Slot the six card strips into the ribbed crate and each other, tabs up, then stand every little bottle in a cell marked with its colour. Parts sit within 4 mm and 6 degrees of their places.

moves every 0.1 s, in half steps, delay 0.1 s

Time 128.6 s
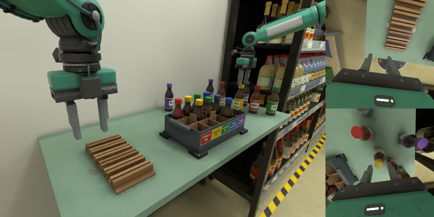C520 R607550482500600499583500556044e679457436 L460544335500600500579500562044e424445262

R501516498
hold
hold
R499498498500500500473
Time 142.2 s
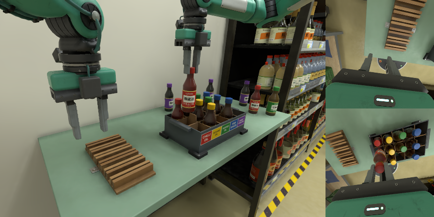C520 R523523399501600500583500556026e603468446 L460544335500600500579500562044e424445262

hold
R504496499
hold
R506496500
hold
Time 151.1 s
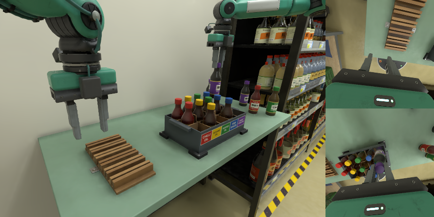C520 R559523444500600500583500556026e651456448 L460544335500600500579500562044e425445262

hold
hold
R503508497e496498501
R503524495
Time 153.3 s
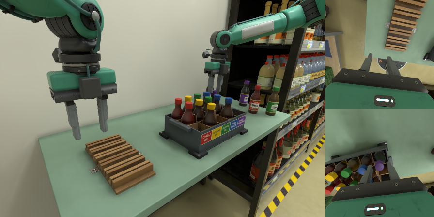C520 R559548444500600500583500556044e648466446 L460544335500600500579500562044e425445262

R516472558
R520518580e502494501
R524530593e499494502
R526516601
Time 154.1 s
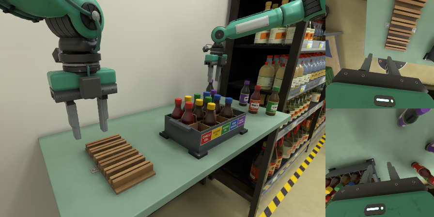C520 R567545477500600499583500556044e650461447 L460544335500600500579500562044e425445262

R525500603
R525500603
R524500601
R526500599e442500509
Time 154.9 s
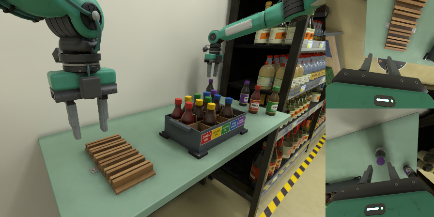C520 R576546517500600499583501556044e634462450 L460544335500600500579500562044e425445262

hold
hold
hold
hold
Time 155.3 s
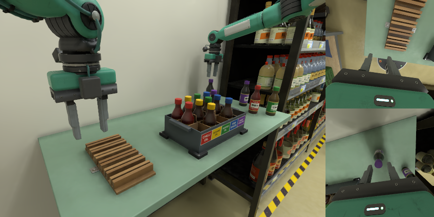C520 R576546518500600499583500556044e632462450 L460544335500600500579500562044e425445262

R499500498
R498500499
hold
hold
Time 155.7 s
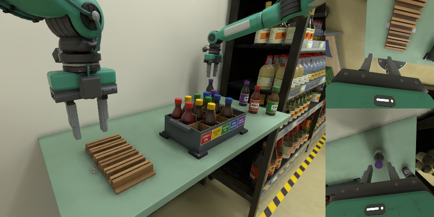C520 R576546519500600499583500556044e632462450 L460544335500600500579500562044e425445262

hold
R502516491
R500536485
R500542487
R500530494
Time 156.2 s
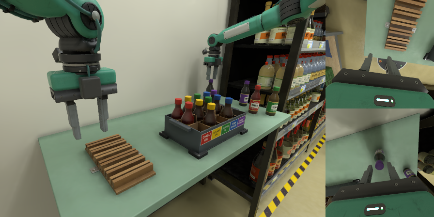C520 R575551517500600499583500556044e631464449 L460544335500600500579500562044e425445262

R501516498
hold
hold
R503496497500500500473
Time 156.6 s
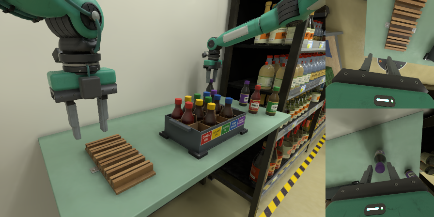C520 R575555517500600500583500556044e630466449 L460544335500600500579500562044e425445262

R502498499
hold
hold
hold
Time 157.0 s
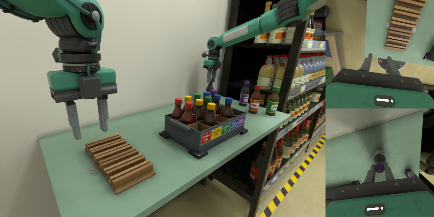C520 R575554517500600499583500556026e629466449 L460544335500600500579500562044e425445262

hold
R501476481
R497454461
R495436437e566462505
R493430414
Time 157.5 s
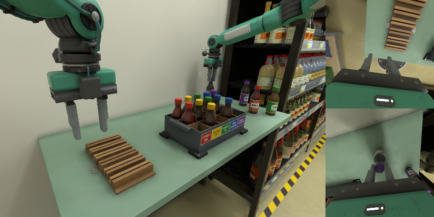C520 R575551514501600500583500556026e635464449 L460544335500600500579500562044e425445262

R493432400
R490434399
R491436400
R489436401
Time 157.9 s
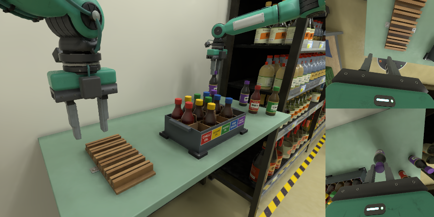C520 R573538495501600500583500556026e650457449 L460544335500600500579500562044e425445262

R489436401
R491436400e528476496
R493436400e522474497
R490438399
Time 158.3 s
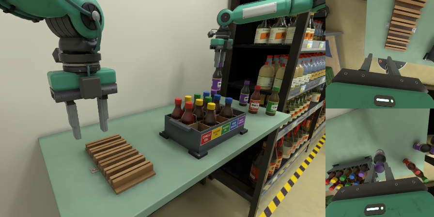C520 R571525475500600500583500556026e658452447 L460544335500600500579500562044e425445262

R490438399
R490440397
R489448395
R489466395
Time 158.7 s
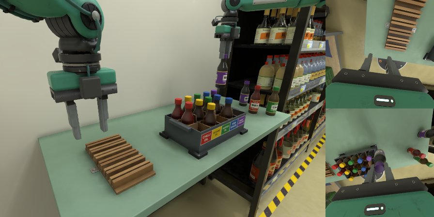C520 R570513455500600500583500556026e662449447 L460544335500600500579500562044e425445262

R492508404
R493546423e480526502
R497568455e485528500
R499566484
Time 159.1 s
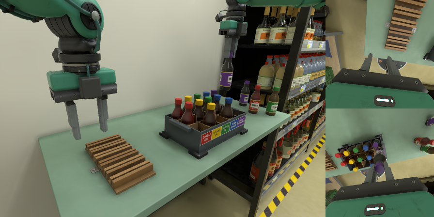C520 R568514435500600500583500556026e659451447 L460544335500600500579500562044e425445262

R501542498
hold
hold
hold
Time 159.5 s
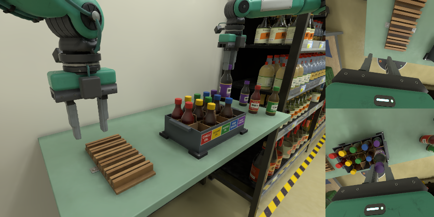C520 R567524434500600500583500556026e658455446 L460544335500600500579500562044e424445262

hold
R503508497
R505522494501500502500
R505546494
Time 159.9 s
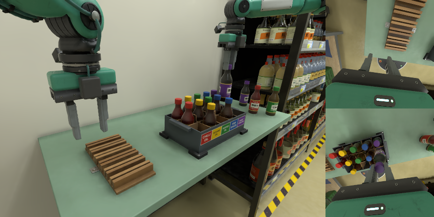C520 R567524433500600500583500556026e658455446 L460544335500600500579500562044e425445262

R503564497
R501576498
R502578499
R502578499e484532494
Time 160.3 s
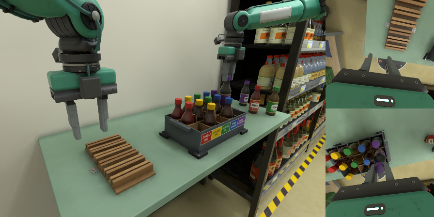C520 R568537433500600500583501556026e658461445 L460544335500600500579500562044e425445262

R502572499e482526497
R501550498
R501528498500500500518
R501510498
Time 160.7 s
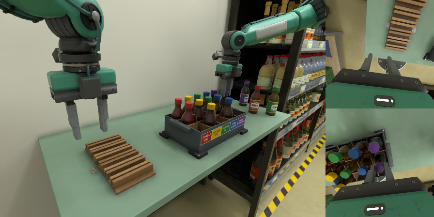C520 R568552433500600500583500556026e655466444 L460544335500600500579500562044e425445262

hold
hold
hold
hold
R502468499
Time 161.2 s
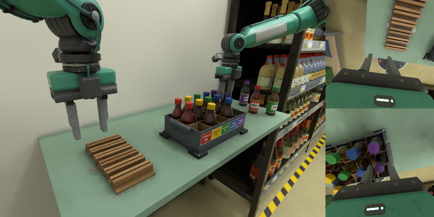C520 R568553433500600500583500556044e655467444 L460544335500600500579500562044e425445262

R504438501
R518426518
R534440538
R552480560
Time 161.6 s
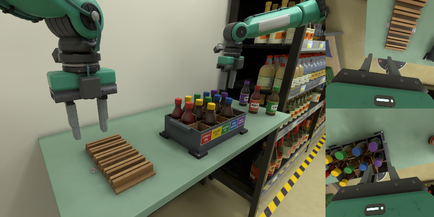C520 R570542435500600500583500556044e658463444 L460544335500600500579500562044e425445262

R563516575e544478487
R570526585e543480485
R573514589e542478485
R575506590e539482484
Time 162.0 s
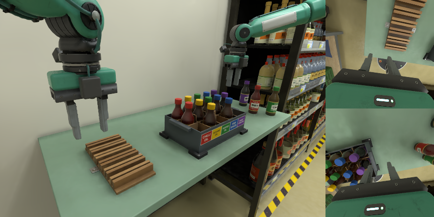C520 R582544452500600499583501556044e668457442 L460544335500600500579500562044e425445262

R573502591e533482486
R573500589e528484487
R573500589502500499500e519486492
R573500589
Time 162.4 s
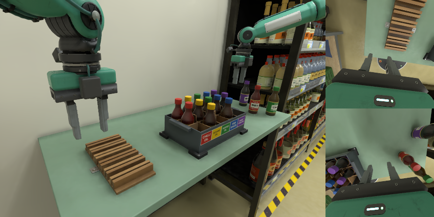C520 R597545470500600499583501556044e676453438 L460544335500600500579500562044e424445262

R573500591
R573500589
R575500588
R573500589
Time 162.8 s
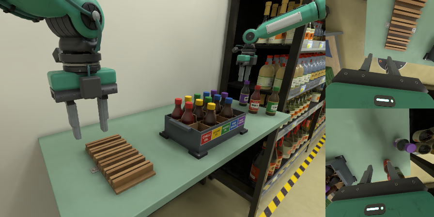C520 R612545489500600499583501556044e679452437 L460544335500600500579500562044e424445262

R572502585
R560500574e479504513
R549500558e479502513
R529498533
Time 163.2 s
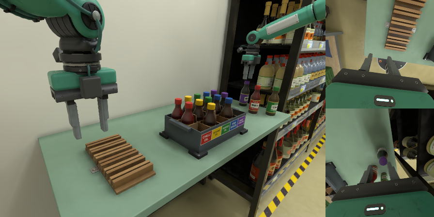C520 R626546507500600499583501556044e677453438 L461544335500600500579500562044e424445262

hold
R499496498
hold
hold
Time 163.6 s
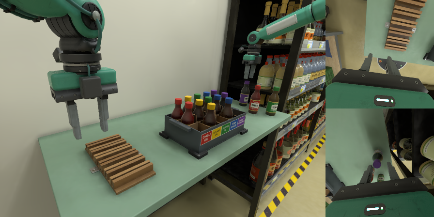C520 R628546509500600500583500556044e675453439 L461544335500600500579500562044e425445262

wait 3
R499496498
hold
R499498498
hold
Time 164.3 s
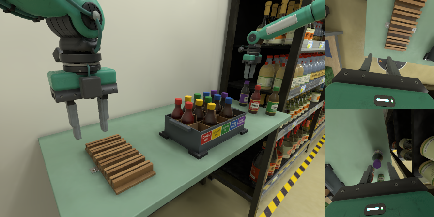C520 R628546510500600500583500556044e675453439 L460544335500600500579500562044e424445262

R496504493
R491514484
R490524482
R495524489
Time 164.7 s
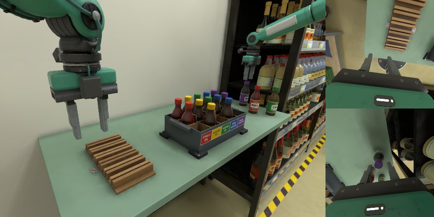C520 R627548508500600500583500556044e675453439 L460544335500600500579500562044e424445262

R499524496
R501526498
R501520498
hold
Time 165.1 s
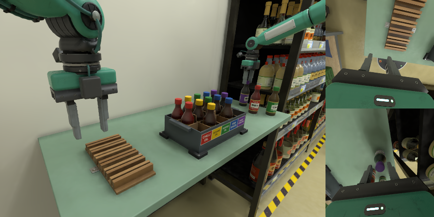C520 R626554507500600500583500556044e674456439 L460544335500600500579500562044e424445262

R499500498
R499498498499500498473
hold
hold
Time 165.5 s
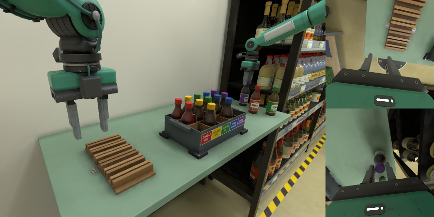C520 R626554507501600499583500556026e673456439 L461544335500600500579500562044e424445262

R501498498
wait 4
R503498497
hold
R503498497502500499500
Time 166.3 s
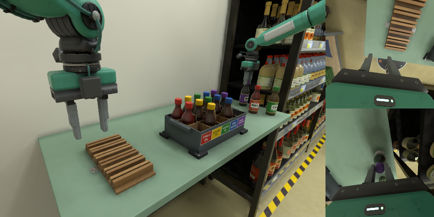C520 R626555507500600499583500556026e673456439 L460544335500600500579500562044e425445262

hold
hold
R495472491
R490444480
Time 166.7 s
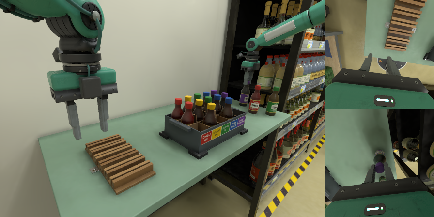C520 R626554507500600500583500556026e673456439 L460544335500600500579500562044e425445262

R479416467
R473404452
R467400445e533458486
R466402441e528464487
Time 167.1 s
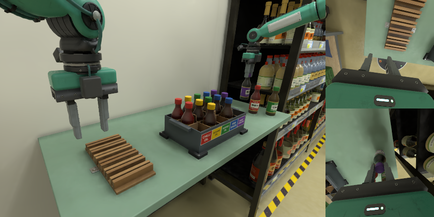C520 R623541501501600500583499556026e680450437 L461544335500600500579500562044e425445262

R461414434e522470489
R456428425
R449452415
R444474406
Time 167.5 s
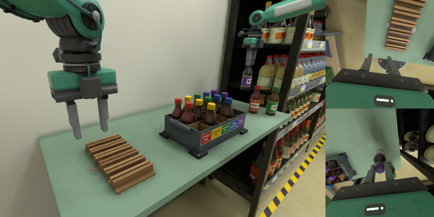C520 R615523488501600500583499556026e686443433 L460544335500600500579500562044e424445262

R441490401
R441498401
R443500400498500501500
R443500400
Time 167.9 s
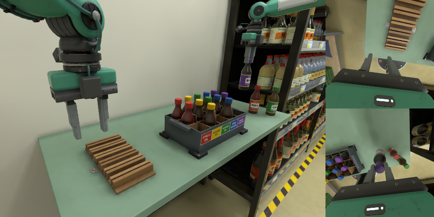C520 R604521469501600501583499556026e686444433 L460544335500600500579500562044e424445262

R443498402e474510518
R441500401e463514524
R443500400e456518526
R443500402e452524527
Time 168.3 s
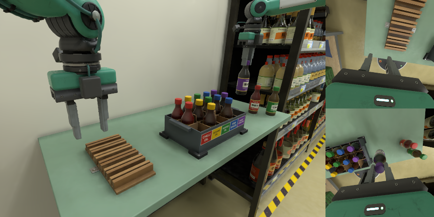C520 R592521449501600500583499555026e681446436 L460544335500600500579500562044e424445262

R443494402e444524529
R446490406e440522531
R456500425
R472514450
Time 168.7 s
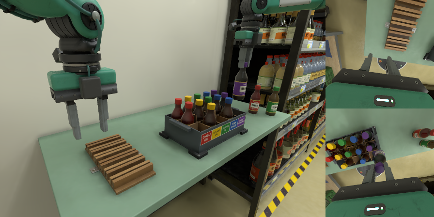C520 R580521429501600500583499555026e670451442 L460544335500600500579500562044e424445262

R488514474
R499506490
hold
hold
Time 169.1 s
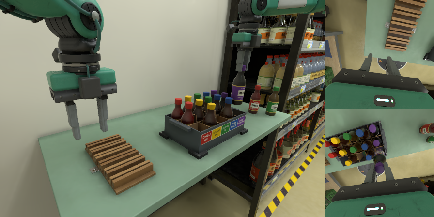C520 R576523422501600500583499556026e665454444 L460544335500600500579500562044e424445262

hold
hold
R500496500
hold
R502498499
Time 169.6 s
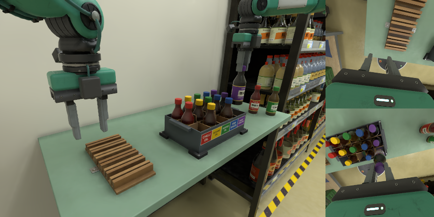C520 R576523422501600500583499556026e665454444 L460544335500600500579500562044e425445262

R502498499
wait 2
R501508498
R501522496499500502500
R501546496
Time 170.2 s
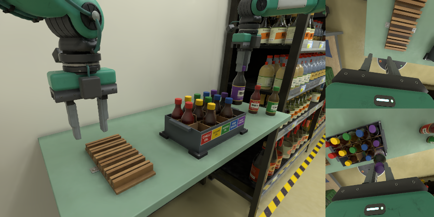C520 R576524423501600500583499556026e665455444 L460544335500600500579500562044e425445262

R503566497
R502576499
R502578499e484530496
R501576498e482528497
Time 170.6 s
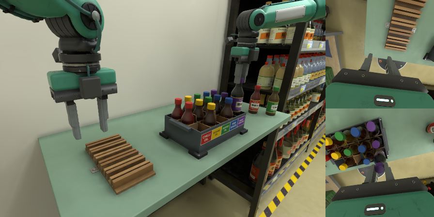C520 R576537422500600499583501555026e664460443 L460544335500600500579500562044e424445262

R501572498
R501552498
R504530499500500500518
R502510499
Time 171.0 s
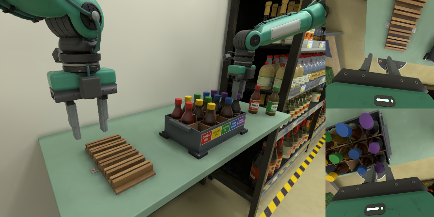C520 R576552422500600499583501556026e662466442 L460544335500600500579500562044e424445262

hold
hold
hold
hold
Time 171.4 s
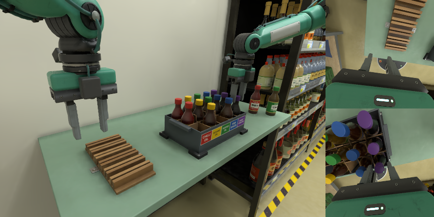C520 R576553422500600499583501556044e662467441 L460544335500600500579500562044e425445262

R501466498
R506438500
R523428514
R546444528
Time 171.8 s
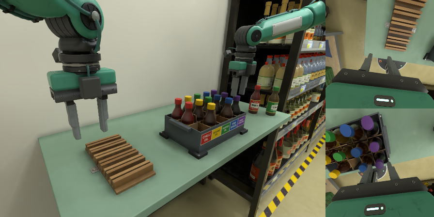C520 R577545423500600499583501556044e663464442 L460544335500600500579500562044e424445262

R570480544
R585516554e568464471
R596524561e569460466
R599514564
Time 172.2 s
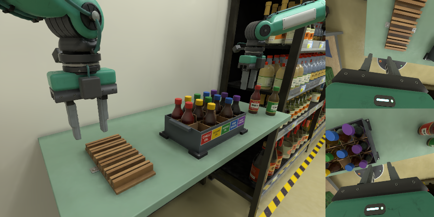C520 R591543432500600499583501556044e676456438 L460544335500600500579500562044e424445262

R599504564
R598504562501500498500
R599502564
R599502564
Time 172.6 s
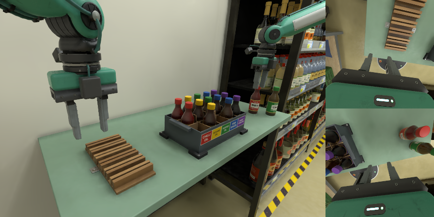C520 R611545446500600499583500556044e690448429 L460544335500600500579500562044e424445262

R599500564
R598500562
R598502562
R596502563
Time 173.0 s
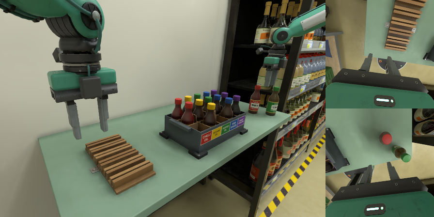C520 R632545460500600499583500556044e699442421 L460544335500600500579500562044e424445262

R586500555
R567500542
R538498522
R512498507
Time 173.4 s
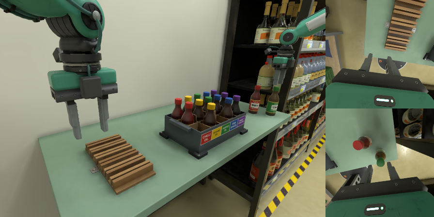C520 R648546470500600499583500556044e703439418 L461544335500600500579500562044e424445262

hold
hold
hold
hold
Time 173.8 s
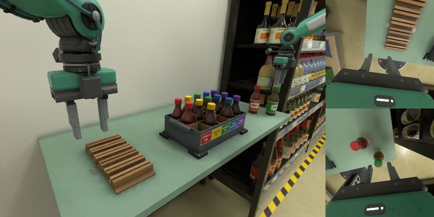C520 R648546471500600499583500556044e703439417 L460544335500600500579500562044e424445262

R499498496
hold
R499498496
hold
hold
